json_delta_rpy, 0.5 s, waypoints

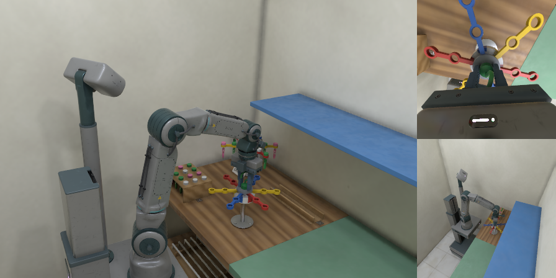R 462 56 169, 0 0 -100, 40 -92 0, 29. Base. Camera -287 -1035 934, 43 81 -40, 89 -46 3

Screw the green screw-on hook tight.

{"arm": {"position": {"x": 0.8, "y": -1.1, "z": -0.1}, "rotation": {"roll": 0.5, "pitch": -0.1, "yaw": -1.6}, "grip": 0.49}, "base": {"forward": 0.1, "left": 0.0, "turn_left": 0.0}}
